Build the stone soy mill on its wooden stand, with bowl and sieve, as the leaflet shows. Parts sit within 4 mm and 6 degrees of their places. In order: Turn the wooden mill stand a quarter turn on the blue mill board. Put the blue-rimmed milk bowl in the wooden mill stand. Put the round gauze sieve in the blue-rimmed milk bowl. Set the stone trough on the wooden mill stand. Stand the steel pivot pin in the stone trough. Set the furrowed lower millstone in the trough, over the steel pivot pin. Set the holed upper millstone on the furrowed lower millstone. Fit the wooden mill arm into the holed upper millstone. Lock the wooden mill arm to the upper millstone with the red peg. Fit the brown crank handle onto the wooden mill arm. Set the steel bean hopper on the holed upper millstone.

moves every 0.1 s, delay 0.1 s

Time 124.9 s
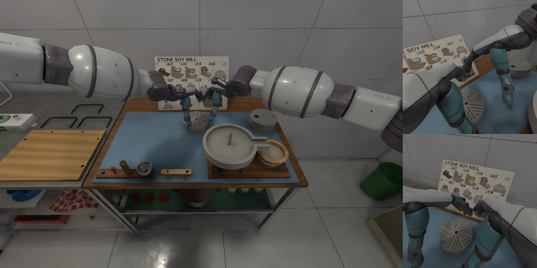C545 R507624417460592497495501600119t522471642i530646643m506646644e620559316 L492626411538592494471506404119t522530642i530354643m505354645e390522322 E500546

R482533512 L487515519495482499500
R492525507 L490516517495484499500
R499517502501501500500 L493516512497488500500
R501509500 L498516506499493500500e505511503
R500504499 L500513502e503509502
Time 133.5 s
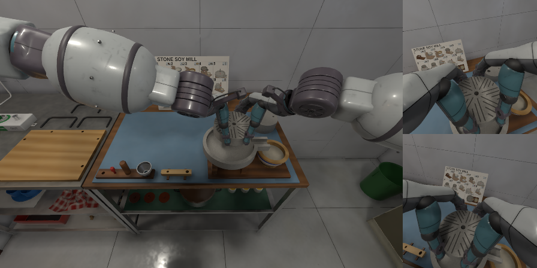C545 R535598358460591498500502600119t512492652i528636649m503629655e658546275 L522599358540592499501498400119t513510651i528364650m503372655e390516320 E500546

hold
L505497497
L505498498
hold
hold
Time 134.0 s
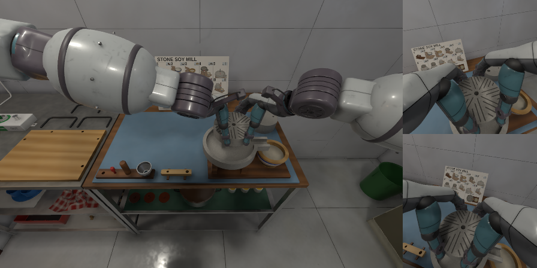C545 R535599358460591498500502600119t512492652i528636649m503629655e658547275 L522600358540592499501498400119t513510651i528365650m503372655e390516321 E500546

R493498498 L506499499
R491501497500499502500 L506501499499501501500
R491503497 L506504499
R492503498 L506504499
R492503498 L506505499e505499503
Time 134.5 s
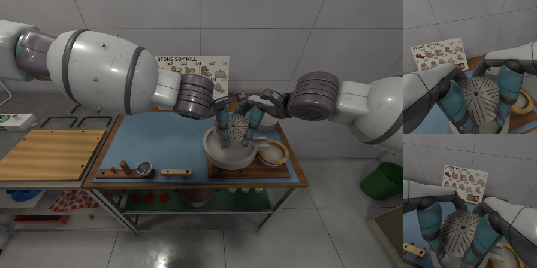C545 R535601358459591497501503600119t511492652i527637649m502629654e658548275 L522602358539592498501497400119t512510651i527365650m503372655e391517321 E500546

R492504497 L506506499e505499503
R492506497 L506508498e506505504
R492510497 L506511498
R492512497 L506513498500502500500
R493509499 L507511500
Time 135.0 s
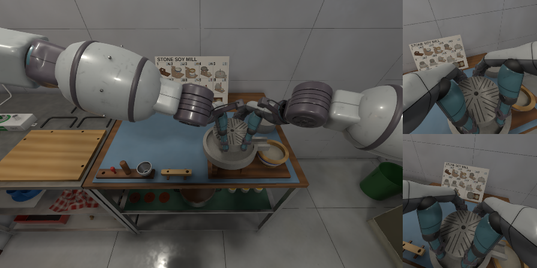C545 R534607358459591497501503600119t511492652i527637649m502629654e658550275 L521608358539592498501497400119t512510651i527365650m503372655e391520322 E500546

R493510498 L507512499
R492511497 L506512498e506507504
R492510498 L506512499e506506504
R493510498 L506511499
R493509497 L506511498
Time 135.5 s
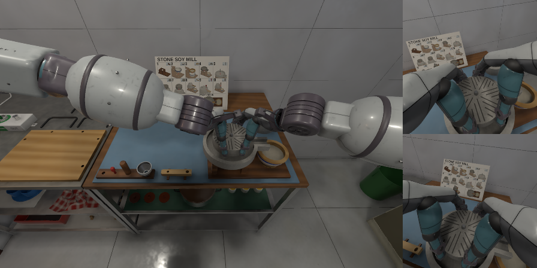C545 R535614358459591497501503600119t511492652i527637649m502629654e657553275 L522615358539592498501498400119t512510651i527365650m503372655e392525323 E500546

R492505498e498501504 L506507499
R492502498 L506503499
L506503499
R493501498
hold
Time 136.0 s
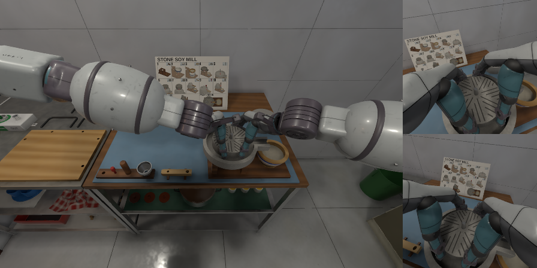C545 R535617359459591498501503600119t511492652i527637649m502630654e657554276 L522618358539592498501498400119t512510651i527365650m503372655e392528324 E500546

hold
hold
hold
R496500501t505515504i501490504m502494501 L504502502t504485503i501510503m501507500
R499499504t499500500i500500501m500499500 L501501504t499500500i500501500m500501500
R500499504t499500500i500501500m500501500 L501501504t500501500i500499500m500499500
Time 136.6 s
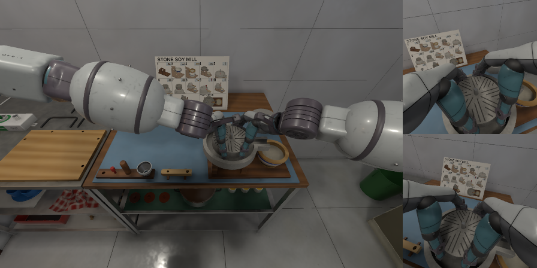C545 R535617359459591497500503600119t512492652i527637649m502629654e657554276 L522617358539592498500498400119t513510651i527364650m503372655e392528324 E500546

R499499503t499501500i500501499 L501500504i500499499
R500498502i500501498m500503499 L501499502t501499501i500499499m500498500
R500497502t501501500i500502498m500503499 L500497502i500498499
R500496501t502497500i500506496m500507497 L500496502t502501500i500495497m500493497e502494500
R500495501t508491497i501505497m502508496 L500495501t507507498i501494496m502491496
